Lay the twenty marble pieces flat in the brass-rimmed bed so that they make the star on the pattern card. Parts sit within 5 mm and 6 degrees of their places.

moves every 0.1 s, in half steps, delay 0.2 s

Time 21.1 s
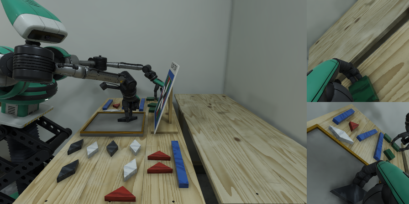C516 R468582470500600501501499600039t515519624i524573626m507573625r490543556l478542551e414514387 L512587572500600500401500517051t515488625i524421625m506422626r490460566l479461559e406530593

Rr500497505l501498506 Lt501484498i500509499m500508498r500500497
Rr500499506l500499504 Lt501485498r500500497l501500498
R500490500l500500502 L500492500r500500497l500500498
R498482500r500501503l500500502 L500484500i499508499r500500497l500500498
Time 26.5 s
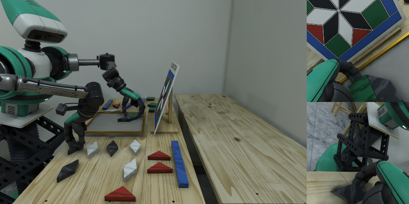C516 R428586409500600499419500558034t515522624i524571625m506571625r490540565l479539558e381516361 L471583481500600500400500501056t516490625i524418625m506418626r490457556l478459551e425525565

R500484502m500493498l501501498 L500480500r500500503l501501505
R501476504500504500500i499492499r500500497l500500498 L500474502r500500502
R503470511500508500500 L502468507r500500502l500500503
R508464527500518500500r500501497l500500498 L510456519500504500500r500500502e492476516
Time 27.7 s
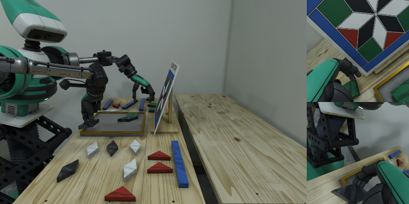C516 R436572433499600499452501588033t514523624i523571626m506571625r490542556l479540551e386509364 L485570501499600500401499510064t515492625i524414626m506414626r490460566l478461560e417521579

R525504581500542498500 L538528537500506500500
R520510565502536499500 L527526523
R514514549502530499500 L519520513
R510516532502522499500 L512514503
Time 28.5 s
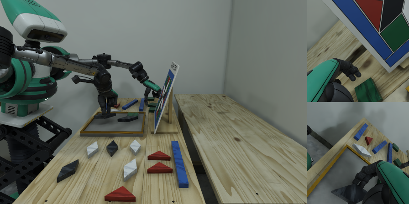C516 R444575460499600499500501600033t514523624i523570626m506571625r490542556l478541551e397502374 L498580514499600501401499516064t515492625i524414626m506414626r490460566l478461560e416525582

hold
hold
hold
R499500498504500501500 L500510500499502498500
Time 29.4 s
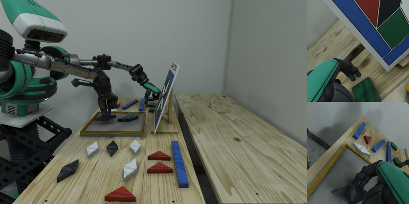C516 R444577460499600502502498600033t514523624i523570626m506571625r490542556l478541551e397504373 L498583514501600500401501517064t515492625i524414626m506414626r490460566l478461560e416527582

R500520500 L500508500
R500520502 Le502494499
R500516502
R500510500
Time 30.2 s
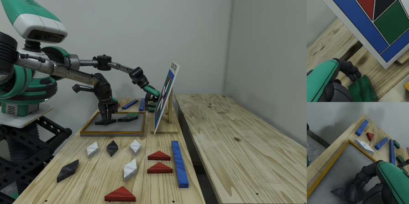C516 R444583460499600502501498600033t514523624i523571626m506571625r490542556l478541551e398505373 L498587514501600500401501517064t515492625i524414626m506414626r490460566l478461560e416528582

Rt500499500i500501500 Lt500495500i500502500m500502500r500500499l501500499
Rt500498500i500502500m500502500 Lt500489499i499504500m500504499r500500497l501500497
Rt500498500i500502500m500502500 Lt501484498i499507499m500507498
Rt500497500i500503500m500503500 Lr500500497l501500497
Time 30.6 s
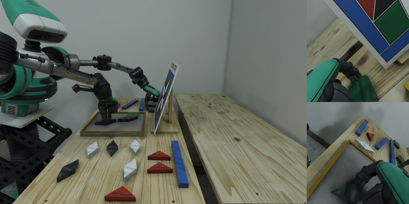C516 R444583460499600502501498600036t514521624i524572626m506572625r490542556l478541551e398505373 L498587514501600500401501517055t515488625i524418626m506419626r490460566l478461559e416528582

Rt501498500i500503500r500498502l500499502 Lt501486498i500508499m500509498r500500497
Rr500498506l501498505 Lt500486498r500500497l501499498
Rr500499505 Lr500500497l500500498
R500498500r500500503 L498496500r500500497l500500498
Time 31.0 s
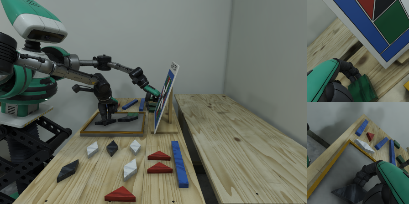C516 R444583460499600502501498600042t514518624i524575626m506575625r490542556l478541551e398505373 L498587514501600500401501517049t516484624i524420625m506420625r490460562l479461556e416528582

R500490500r500500502l500500502 L498492500
R500480500r500500502 L500486500r500499498l500499498
R499474498500502500500r500500502l500500502 L500488500
R498470491500508500500r500500502 L498490500
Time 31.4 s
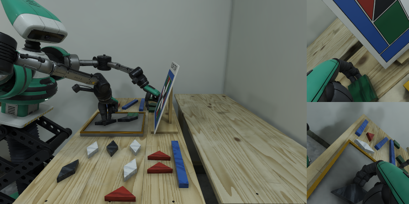C516 R444582460499600502501498600043t515518624i524576626m506576625r490541562l479539556e398505373 L498586514501600500401501517049t515485624i524421625m506421625r490460559l479461553e416528582

R496466474500518500500r500500502l501500502 L492484500t501486498r499499499l500499499
R493462455500528500500t500497500i500502499m500503500r500500502 L484470498
R491464432500536502500 L467460485500498500500
R489470416498542501500i500502500l500500501 L452454469500496500500r500498499l500499500
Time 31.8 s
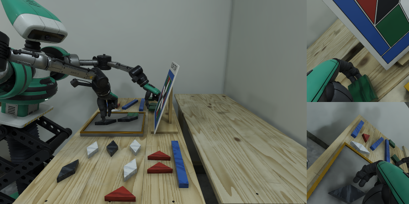C516 R444576458499600502508498600043t515518624i524576626m506576625r490541564l478539558e394503371 L498584514501600500401501517049t515485624i524421625m506421625r490459557l479460552e415527582

R490478404498544501500 L435456446502496500500
R489484398498546501500 L425462429501496502500e513478481
R490492396498546501500 L419472415501496502500e520478470
R488496396498544501500 L418478409500494502500e525482459
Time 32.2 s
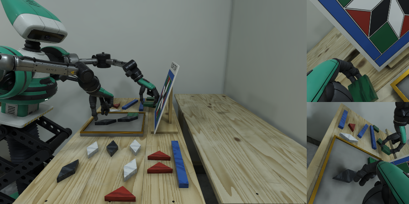C516 R442570441500600502536498593048t515515624i524578625m506578625r490541566l479539560e375508360 L489576509501600500401501514049t515485624i524421625m506421625r490457556l478458551e415524583

R490500396498544501500 L417484406500494500500e530486446
R490502394496544501500 L417488404e533488436
R491506392496544501500 L417496404502496500500e535494427
R491508390496546501500 L420496403501494502500e534492418
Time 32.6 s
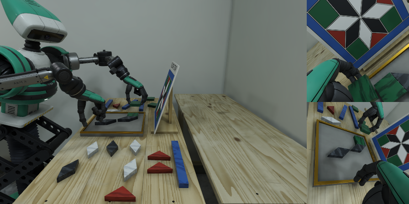C516 R440569420500600503563498577048t515515624i524578625m506579625r490541566l479539560e355534356 L472570490501600500401501511049t515485624i524421625m506421625r490457556l478458551e420520576

R489514390498548501500 L420500403500494502500e529494404
R488516394498546501500 L422504403500496500500e524496401
R490520404496544501500 L426510411500496500500e517502403
R491522415496542501500 L436514421502496500500e511506408
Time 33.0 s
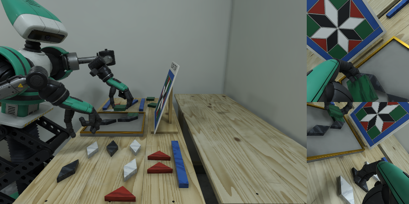C516 R438571398500600502585499553048t515515624i524578625m506579625r490541566l479539560e343551361 L456570470500600500400500507049t515485624i524421625m506421625r490457556l478458551e427518559

R493520432498536501500 L449514435500496500500e504506420
R495522449498528501500 L459518450500496502500
R498518467498522501500 L472516464
R497516479498516501500 L481518477500498500500
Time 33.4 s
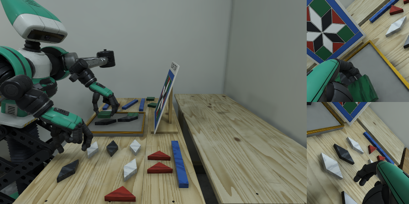C516 R436575380500600501597499526048t515515624i524578625m506579625r490541566l479539560e335557366 L442573453500600500400500504049t515485624i524421625m506421625r490457556l478458551e429519540

R499512489498510500500 L489514487
R499508496 L495510495
hold
R500502500 L500502500
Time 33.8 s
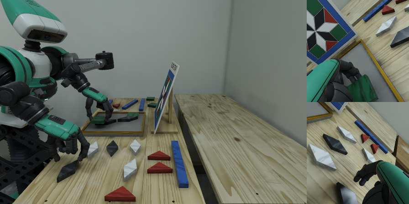C516 R436578375500600500599500514048t515515624i524578625m506579625r490541566l479539560e333559367 L438576448500600500400500502049t515485624i524421625m506421625r490457556l478458551e429521533

hold
hold
hold
R494502499500502502500 L500500500500498502500
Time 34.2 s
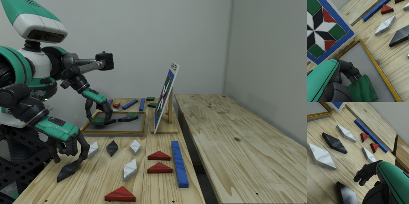C516 R436579375500600500599500514048t515515624i524578625m506579625r490541566l479539560e333559367 L437577447500600500400500502049t515485624i524421625m506421625r490457556l478458551e429522532

R492506498 L498502500501498504500
R494512499 L498508500
R496518499500502500500 L498512500
R498522500 L500518502
R500522500 L500518506
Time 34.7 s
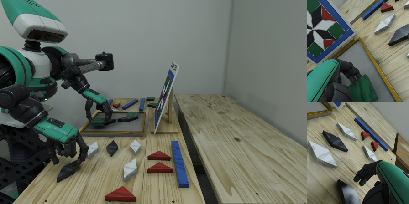C516 R435581375499600500599501513048t515515624i524578625m506579625r490541566l479539560e332559368 L437578447498600500400498501049t515485624i524421625m506421625r490457556l478458551e429523532

R500518500 L500516506
R500514500 L500510502
hold
hold
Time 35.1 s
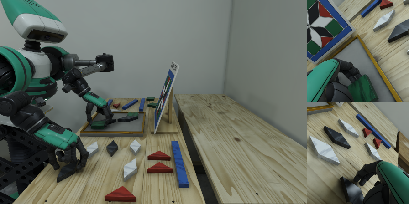C516 R435585375499600500599501512048t515515624i524578625m506579625r490541566l479539560e331560369 L437582448498600500400498501049t515485624i524421625m506421625r490457556l478458551e429524533

hold
Rt500503500i500497500m500497500 Lt501489499i499505500m499506500
Rt500509500i500491500m500492500 Lt500496500i500502500m500502500
Rt500502500i500499500m500499500 Lt500501500i500499500m500499500
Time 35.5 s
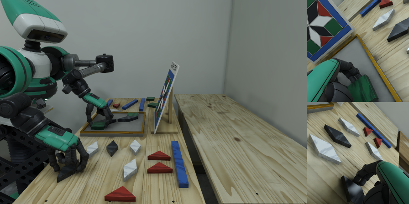C516 R435586374499600500599501512048t515515624i524578625m506578625r490541566l479539560e331560369 L437582448498600500400498501049t515485624i524421625m506421625r490457556l478458551e429525532

Rt501506499i500497499m500498499r500500499l500500499 Lt500501500i500499500
Rt500503500i500495500m500496500r500500501l501500500 Lt500501500i500498500m500498500
Ri500495500 Lt500502500i500498500m500498500
R500500500t500498500i500501500m500501500 Lt500503500i500497500m500497500
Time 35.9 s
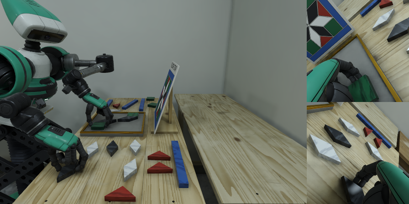C516 R435586374499600500599501512037t515522624i524573625m506574625r490541565l478539559e331561369 L437582448498600500400498501053t515487625i524419625m506419625r490457556l478458551e429525532

Rt501505499i499499499m500500499r500500499l500500499 Li500498500m500498500
Rt501511498i499496499m500497499r500500497l500500498 Lr500501502l500500503
Rt501514498i499494499m500494499l501500497 Lr500502506l501502505
Ri500493499r500500497 Lr500501504l501503504
R500492500t501513497i500492498m500493498r500500497l501500497 L500492500r500503504l501502504
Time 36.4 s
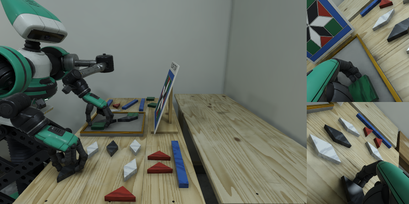C516 R435586374499600500599501512034t515523624i523572625m506572625r490541564l479539558e331561369 L437582448498600500400498501058t515490625i524416625m506416625r490458557l478458553e429525532

R500486502i499492499r500500497 L500482502r500502503l500501504
R500476508500498500500r500500497l500500498 L501470504r500501503l500500502
R503472519500494500500r500500497l500500498 L504464509l500500502e501478513
R505468543500490500500e514482485 L512456526r500499502e501472529
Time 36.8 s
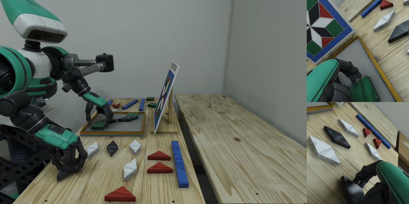C516 R435584375499600500599501512033t515523624i524571625m507572625r490540561l479539555e331560369 L437580448498600500400498501059t515490625i524416625m506416625r490461563l478461558e429524533

R510468565500486500500r500501497l500501498 L519452546500502500500t500503500i500497500m500497500
R512470588500482500500 L530452574
R514472605500480500500 L538462592500502500500
R516474616502480500500 L545470605500502500500e483488613
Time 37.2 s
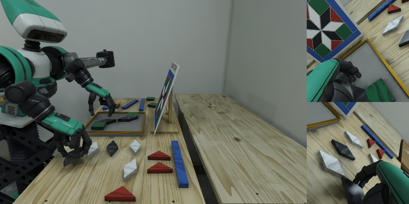C516 R436578384499600500598501520033t515523624i523571626m507572625r490541558l479540552e334557366 L440571455499600500400499502062t515491625i524415625m506415625r490460565l478461560e429519539

R517480620502480500500r500501499l500501499 L548478610500504500500e472488617
R517484620502482500500 L549486614
R515486619502482500500 L549492614500502500500
R515490618502482500500m499493498r499502499l500501500 L549496614500502500500
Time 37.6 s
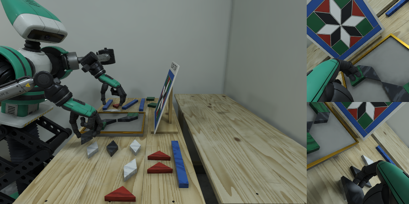C516 R440574408499600499594501534033t515523624i523571626m507572625r490542556l478541551e345549360 L450565476499600500400499504064t515493625i524414625m506414625r490460565l478461560e426517561

R517492618502482499500e605326502 L549498614500502500500e440508598
R519494619500482498500e614326531 L549502616500502500500e434508588
R517496624502480499500e619356558 L549504616500502500500e434510578
R519498625502480499500e615392573 L549506614498502500500e433512567
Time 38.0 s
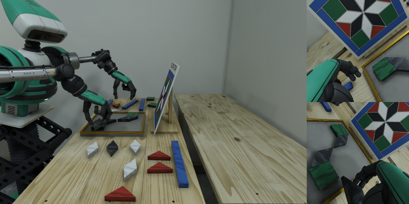C516 R443572433499600499589502545033t515523624i523571626m506571625r490543556l478542551e364520356 L460565500499600500400499506064t515493625i524414625m506414625r490460565l478461560e415519583

R520500623502480499500 L552508612e436512558
R518502614502480499500 L552508612500502498500e440510547
R517504603504480499500 L549512614500504498500
R513508584504482499500e565504552 L547516613
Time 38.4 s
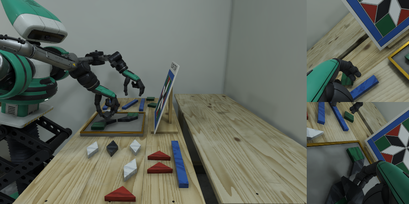C516 R447572458499600498582502558033t515523624i523571626m506571625r490543556l478542551e388495371 L471567524499600500400499507064t515493625i524414625m506414625r490460566l478461560e401521597

R512510567502486499500e556530533 L547516613
R509512546502488499500e541536519 L548518611500502498500
R508512531502490499500t500513497i500493498m500494498e528528511 L548520610
R504510517 L544524602500502500500
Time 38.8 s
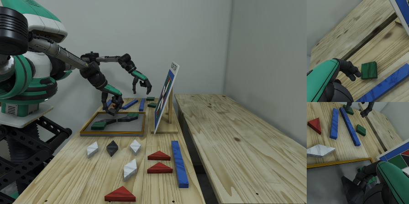C516 R449574475499600499574502567033t515523624i523571626m506571625r490543556l478542551e403493383 L481570548499600500400499509064t515493625i524414625m506414625r490460566l478461560e390524604

R502506509500498498500 L539524591500502500500
R501504502 L530524576500502498500
L526520560
R500500500 L518518542
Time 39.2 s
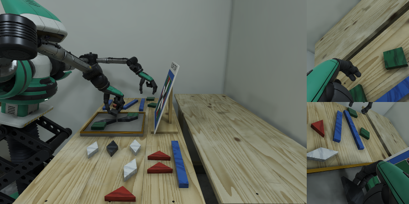C516 R450576478500600499572501570033t515523624i524571625m506571625r490543556l478542551e407497385 L489575568499600500401499511064t515493625i524414625m506414625r490460566l478461560e387525606

L512516526
L507514514
L502510507500502500500
L501504502
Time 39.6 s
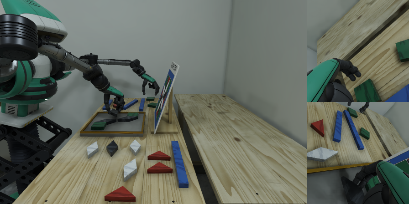C516 R450577478500600500572501570033t515523624i524571625m506571625r490543556l478542551e407497386 L493579576500600500401499511064t515493625i524414625m506414625r490460566l478461560e388526606

L500500500
L500500500
hold
hold
hold
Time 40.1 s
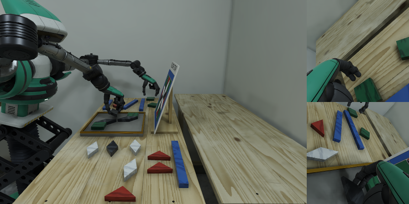C516 R450577478500600500572501570033t515523624i524571625m506571625r490543556l478542551e407497386 L493580577499600500401499512064t515493625i524414625m506414625r490460566l478461560e388527605

R498502500500504498500 L500506498
R498506500500506498500 L500516498
R498510500500504498500 L500524498
R500514500 L500524500500498498500
R500520500 L500520500
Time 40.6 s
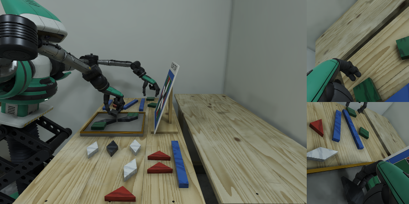C516 R450577478500600500573500568033t514523624i524571625m506571625r490543556l478542551e407497386 L493582577499600500401499512064t515493625i524414625m506414625r490460566l478461560e388527605

R500520500 L498512500
R500514500 L498506500
R500508500
R500504500 L500500500
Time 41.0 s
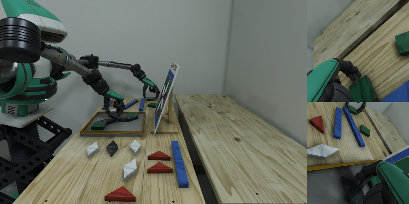C516 R450581478501600500574500567033t514523624i524571625m506571625r490543556l478542551e408499386 L493586577500600500401500511064t515493625i524414625m506414625r490460566l478461560e388528605

Rt501510498i499495499m500495499 Lt500498500i500503500m500503500
Rt500503500i500498500m500498500 Lt500492500i500508500m500509500
Rt500499500i500501500m500501500 Lt500489500i500511500m500511500
Rt500499500i500501500m500501500 Lt500496500i500502500m500502500l501500499
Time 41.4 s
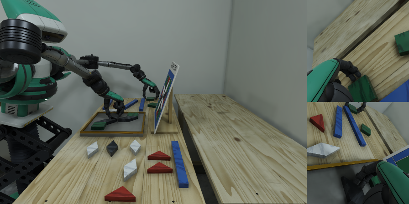C516 R450582478501600500574499568033t514523624i524571625m506571625r490543556l478542551e409500386 L493586577500600500401500512063t515492625i524414625m506414625r490460566l478461560e388528605

Rt500499500i500502500m500502500 Lt500493499i499502500m500502499r500499498l501499498
Rt500498500i500503500m500503500 Lt500487498i499504499m500504498r500500497l501500497
Rt500497500i500503500m500503500 Lm500505498r500500497l501500497
Rt500497500r500499501l500499501 Lt501486498i500509499m500509498r500500497
Ri500501500l500500503 Lr500500497l500500498
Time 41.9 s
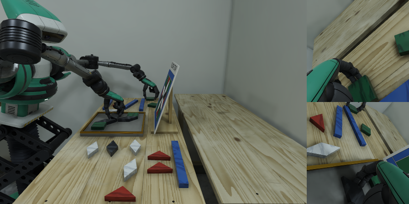C516 R450582478501600500574499568038t514520624i524574625m506574625r490543556l478542551e409500386 L493587577500600500401500512050t515485624i523420625m506420625r490459564l479461558e388528605

Ri500501500r500498506l501498505 Lr500500497l500500498
R500498500t501499500r500499504l501499503 Lr500500497l500500498
R500490500r500499506l501499504 L500492500
R500482500m500501500r500499505l501499504 L498484500t501485498i499507499m499508499r500499498l500499498
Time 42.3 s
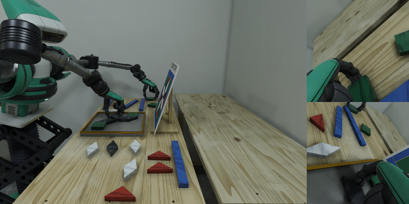C516 R450582478501600500574499568043t514518624i524576625m506576625r490542558l478541554e409500386 L493587577500600500401500512049t515485624i524421625m507421625r490460560l479461555e388528605

R499472496 L497472497
R499468489500502500500 L494462492
R504460470500504500500r500500501 L486450476r499499499l500499499e495482503
R507458448500506500500t500498500i500502500m500501500 L476442459
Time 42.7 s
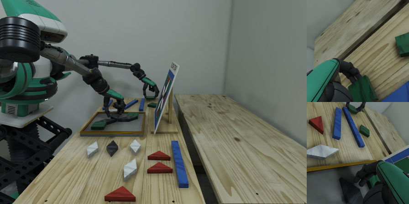C516 R450579478501600500574499567044t515517624i524576625m506577625r490540565l479539559e408498386 L493584577500600500401500511049t515485624i524421625m506421625r490459558l479460553e388528605

R510462422500508500500e441506441 L461442434
R512472406500510502500m500501500e435524434 L450452415501502502500r500499499l500499499
R515482392500510502500 L442462398
R517490387500510500500 L439470393500504502500
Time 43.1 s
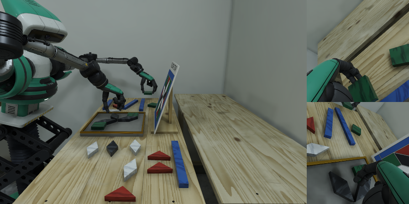C516 R452571468501600500577499564047t515516624i524578625m506578625r490540566l479539559e399496378 L488573569501600501401501511049t515485624i524421625m506421625r490458557l478459552e386525606

R515498384500510500500 L435480392500516500500
R515504384498510501500 L435486392500532500500
R517510385498512501500 L439492393500542502500e514492493
R517514387498510501500 L440498396500546502500e519490490
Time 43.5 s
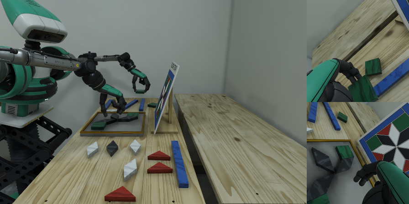C516 R455569445501600501581499559048t515515624i524578625m506578625r490540566l479539559e383505364 L476567547501600501401501516049t515485624i524421625m506421625r490458556l478458551e386524606

R516518399500508500500 L441500400500550502500
R514522413500508500500 L443504403498552501500
R512522431 L444504405498554501500
R508524444498506500500 L446508405498554500500
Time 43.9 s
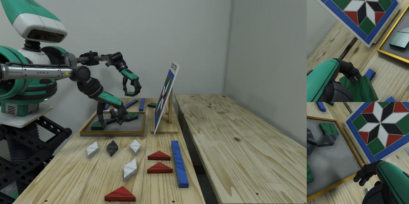C516 R458572422500600501585500553048t515515624i524578625m506578625r490540566l479539559e371516358 L464566526501600501411500546049t515485624i524421625m506421625r490458556l478458551e389523605

R506524460498506500500 L447510410500556500500
R505520474 L448512412500556502500e545500468
R503516486500502500500 L452514415498558501500e546500464
R501510494 L455516420498558500500
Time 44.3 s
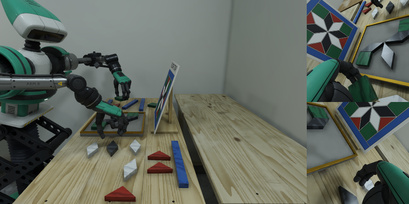C516 R460577410500600500587500549048t515515624i524578625m506578625r490540566l479539559e366521356 L452568506501600501435500576049t515485624i524421625m506421625r490458556l478458551e397524600

L458518429498554500500
R500502500 L464520441500550500500
L473518454500542500500
L480516466498534501500
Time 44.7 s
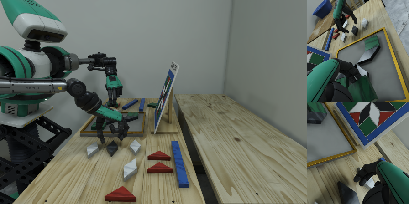C516 R461579408500600500588500548048t515515624i524578625m506578625r490540566l479539559e366521356 L443571490501600500471500596049t515485624i524421625m506421625r490458556l478458551e407525592

L487512478498524501500
L491512487500518500500
L496510493500510500500
L497508495
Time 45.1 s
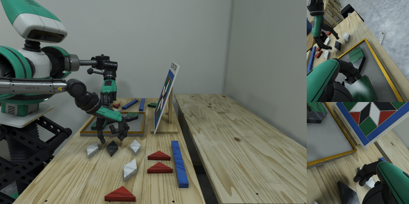C516 R461580408500600500588500548048t515515624i524578625m506578625r490540566l479539559e366521356 L438575482500600500496500600049t515485624i524421625m506421625r490458556l478458551e413528586

hold
L498502500
hold
hold
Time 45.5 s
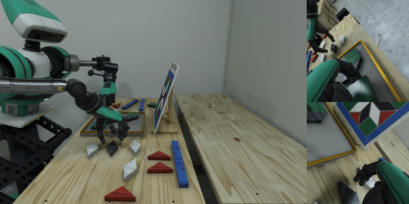C516 R461579408500600500588500548048t515515624i524578625m506578625r490540566l479539559e366521356 L438577481500600500501500600049t515485624i524421625m506421625r490458556l478458551e413529585

hold
R497502497500502502500 L497500503499502496500
R496506493498504501500 L492502506498502491500
R498510493 L492502506498502493500t500485498r500499500
R499514498 L497502503e497494505
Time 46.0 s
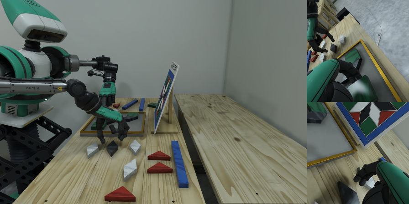C516 R461580408500600500588500548048t515515624i524578625m506578625r490540566l479539559e366521356 L438577481501600500501500600049t515485624i524421625m506421625r490458556l478458551e413529585

R500520500 L502506500
R500522500 L502512500
R500518500 L502518500
R498512500 L504520501
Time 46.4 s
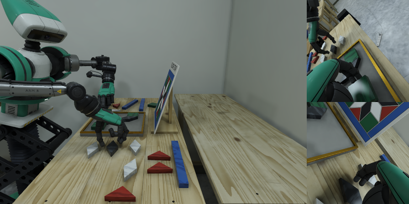C516 R460583407499600499588501547048t515515624i524578625m506578625r490540566l479539559e366522356 L437578481504600499502501600049t515485624i524421625m506421625r490457556l478458551e412529587

R500506500 L502516499
R500502500 L502508499500500498500
L500502500
Rt500503500i500497500m500497500 Lt500489499i500505500m500506499
